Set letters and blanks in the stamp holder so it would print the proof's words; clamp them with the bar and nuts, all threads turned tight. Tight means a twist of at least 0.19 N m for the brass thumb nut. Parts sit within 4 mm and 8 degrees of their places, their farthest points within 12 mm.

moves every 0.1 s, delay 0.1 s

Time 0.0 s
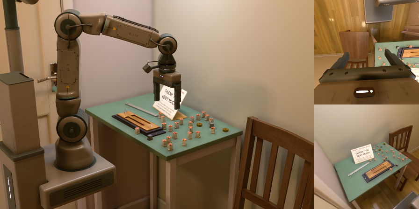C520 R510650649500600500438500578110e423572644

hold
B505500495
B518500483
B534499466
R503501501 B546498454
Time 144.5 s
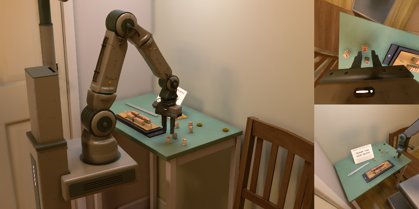C520 R513703704499600500417499555028e467576672

R500499500500500499500
R500500500
hold
hold
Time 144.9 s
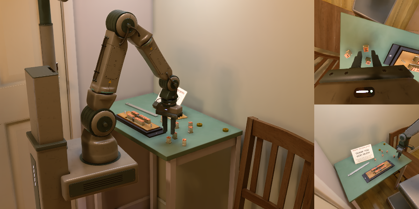C520 R513703704500600500417500556028e466576672

hold
R500505499
R501511499500499500500
R501515499
R500516500
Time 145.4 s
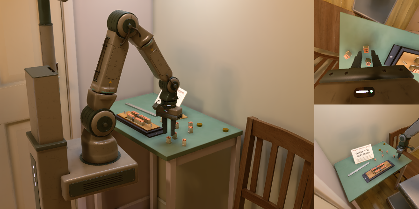C520 R513705704500600500417500555028e468577673

R500513500
R500509500
R500505500
hold
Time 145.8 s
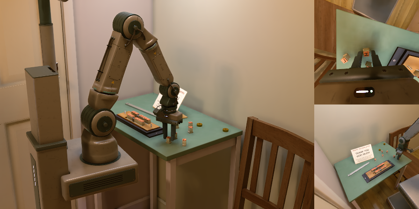C520 R513711704500600500416500555028e473579675

hold
hold
R500499500500500500484
hold
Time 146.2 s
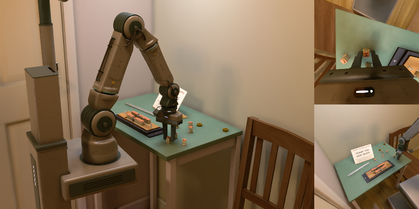C520 R513712704500600500416500555025e473579676

hold
hold
R500496500
R500488500
R500480500
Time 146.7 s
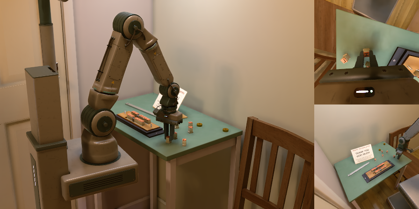C520 R513710704500600500416500555015e473579675

R499474499
R497477503500498500500
R492486509500495500500
R486493518500490501500
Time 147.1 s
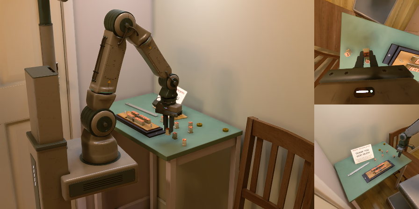C520 R512701705500600500415500553015e465576671

R479495527500485501500
R473496534500482500500
R470497538500480500500
R469498540500479500500
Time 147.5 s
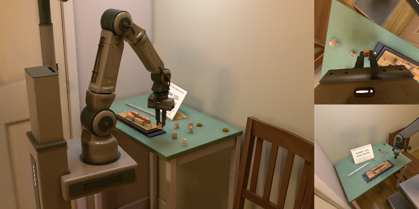C520 R503699717500600500405500532015e462575672

R468498540500478500500
R468499540500478500500
R468499540500478500500
R468500540500478500500
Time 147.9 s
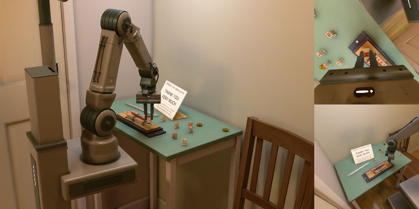C520 R489698735500600500400500500015e461576678

R468500540500478500500
R468500540501479501500
R469501540501479501500
R470501538500479500500e499510526
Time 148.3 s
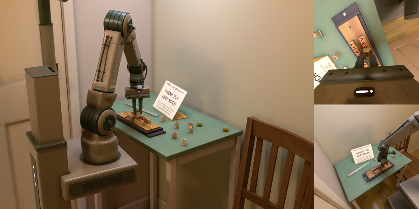C520 R475698752500600500405500468015e462579687

R471501537500480500500
R476501530500484500500
R483501522501488500500
R490501513501493500500
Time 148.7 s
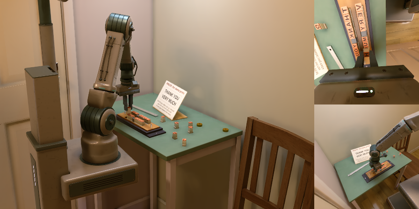C520 R463699766500600499417500444015e462583697

R495500505500497500500
hold
hold
hold
hold
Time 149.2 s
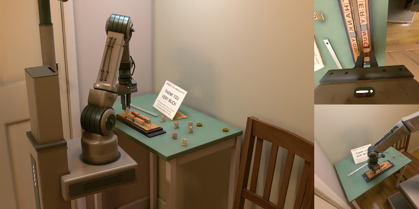C520 R461699769500600500420500440015e462584700

R501500500
hold
R501500500
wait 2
R500505499500499500500
R501510499500498500500
R501513499
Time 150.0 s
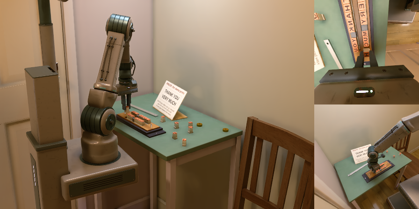C520 R461699768500600500420500440015e462585700

R501512498
R501511498
R501509499
R500507500
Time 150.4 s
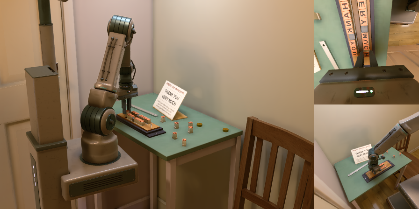C520 R462705768500600500421500439015e463586702

R500505500
R500504499
hold
hold
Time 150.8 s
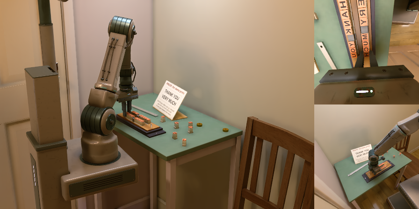C520 R462707768500600500421500439015e464587704

R500500500
hold
hold
R500500500500500500513
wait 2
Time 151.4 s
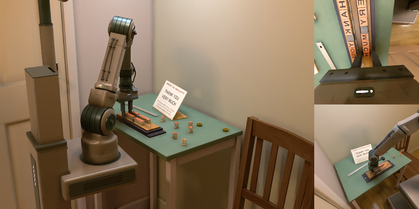C520 R462708768500600500421500439028e464587704

hold
R500494500
R500484500
R500481503
R501487511
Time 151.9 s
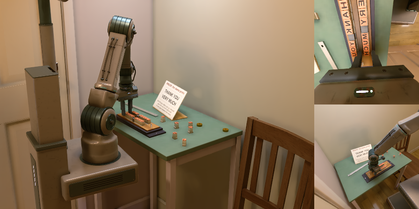C520 R462705768500600500421500439028e463586702

R501494521500499500500
R502496531
R502497539500498500500
R502498544
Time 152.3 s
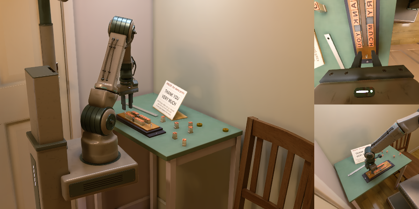C520 R462700776500600500421500438028e464588706

R502499546500498500500
R502499547501498500500
R503500547
R503502546501499500500
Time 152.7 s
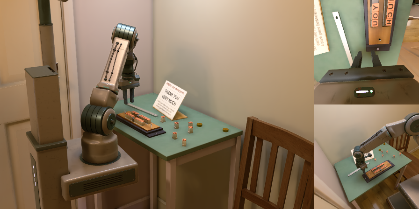C520 R463700796500600500423500436028e466599718

R502503544500498500500
R502504542
R502505535501499500500
R502506526501499500500
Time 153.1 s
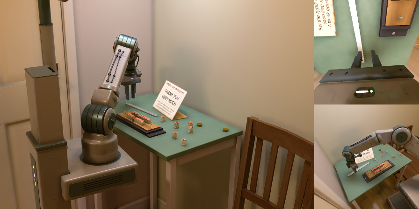C520 R464701815500600499424499435028e465613732

R501504516
R500502507
hold
hold
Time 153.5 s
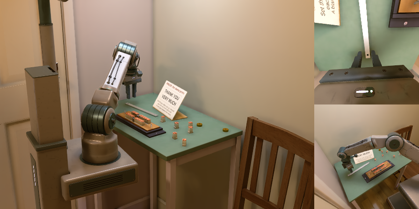C520 R465703823500600499425499434028e464622737

hold
R499508500500499500504
R498516500
R499521501
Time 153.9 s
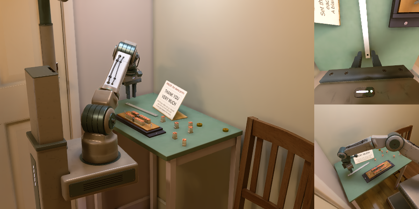C520 R465704822500600500425500434032e464622737

R499522500
R500518500
R500512500
R500506500
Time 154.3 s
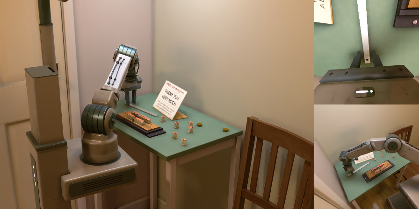C520 R464713823500600500425499433032e464625739

hold
hold
hold
R501499500500500500468
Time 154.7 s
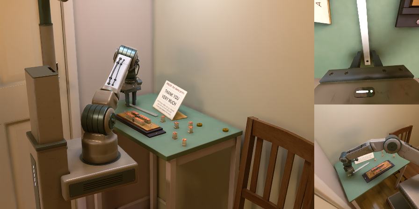C520 R464715823500600500425500434032e464626740

hold
hold
hold
R500495499
R500486499
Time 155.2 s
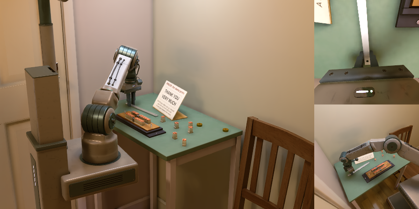C520 R464715823500600500425499434017e465626740

R500476500
R499469500
R499472496
R499484489
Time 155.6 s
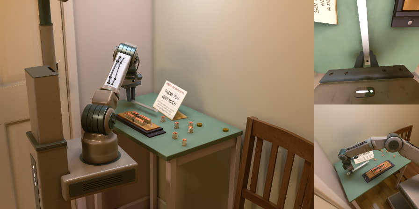C520 R464706823500600500425500434017e464622738

R500493481500501500500
R500496472500502500500
R500496464500502499500
R499497460500502499500
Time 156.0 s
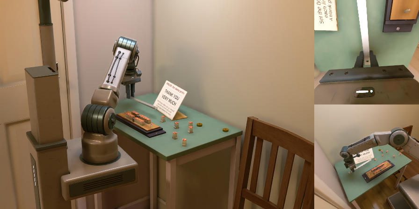C520 R464701815500600500424500435017e465613731

R499498459499502500500
R499499459499502501500
R499500459499503500500
R499500458
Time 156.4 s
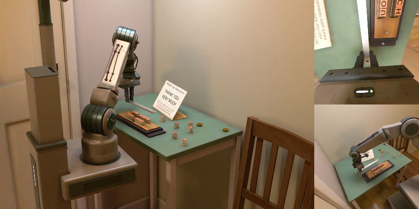C520 R463700798500600500423500437017e466600720

R499500460499502500500
R499501463500502500500
R500502469500502500500
R499502477
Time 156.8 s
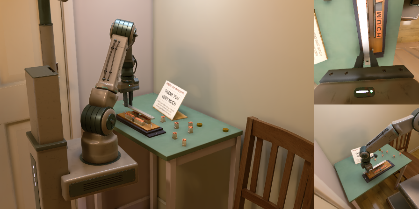C520 R463701781500600501420500439017e464590708

R500501487
R500500495
hold
R500500500
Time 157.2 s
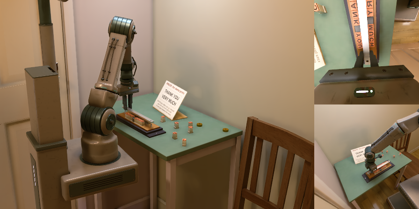C520 R463701774500600500420500440017e464588704

hold
R500501500498500499500
R500502500496499497500
R500503501495499496500
R500504501495499496500
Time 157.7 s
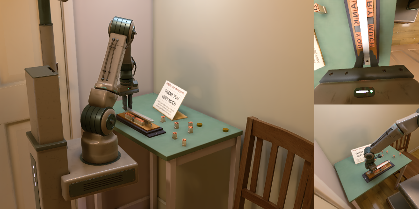C520 R463702774502600497420500440017e463588706

R500505500496500497500
R500505499497500498500
R500503500
R500503500
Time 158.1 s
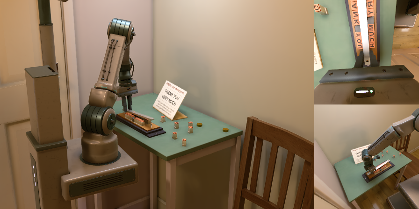C520 R463704775506599492421500439017e462591710

hold
hold
hold
R500500500
R500501500
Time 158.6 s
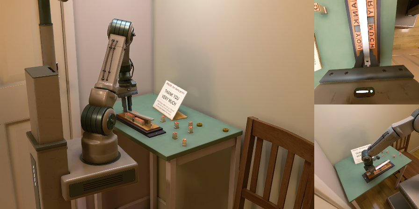C520 R463705775506599491421500439017e462591710

R500502500501500500500
R500503500502500501500
R500503499502500502500
R500503499502500502500
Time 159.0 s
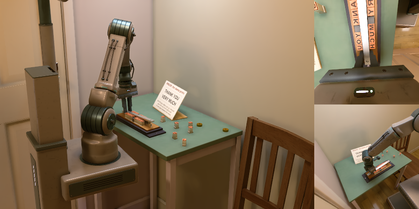C520 R463706775505600493421500439017e462591710

R500503500503500502500
R501503500503500502500
R501504499502500502500
R500504500502500502500
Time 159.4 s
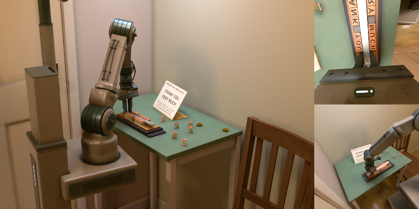C520 R463707775502600498421500439017e464591709

R499504500
R500503500501500501500
hold
hold
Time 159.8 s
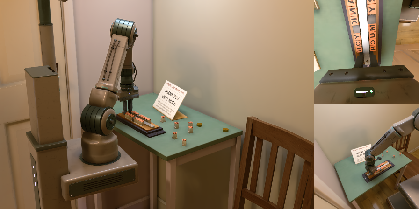C520 R463708775500600500421500439017e465591709

R500500500
hold
hold
hold
R500500500500500500522
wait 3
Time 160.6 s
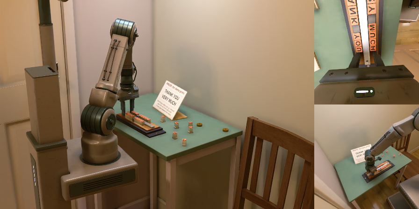C520 R463708775500600500421500439039e465591709

hold
R500497499
R500492499
R500486499
R501483500
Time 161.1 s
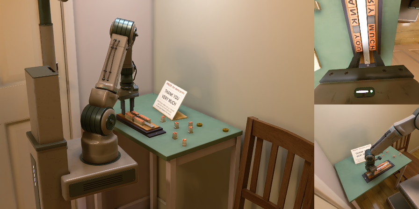C520 R462706774500600500421500439039e465590708

R507487498500499500500
R515493495
R527497491500498500500
R537497487500497500500
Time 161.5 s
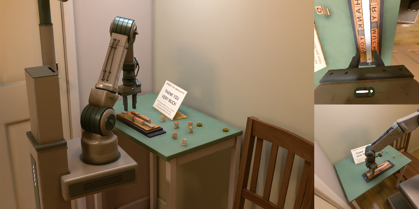C520 R469701773500600500422500438039e467588703

R546498484500496500500
R551498483500496500500
R552498483500496500500
R552498483500496500500
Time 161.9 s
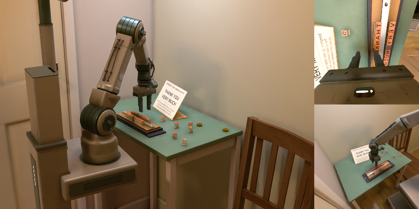C520 R487700767500600500425500434039e473587699

R552499483500496500500
R552500483500496500500
R552499483500496499500
R552499483500496499500
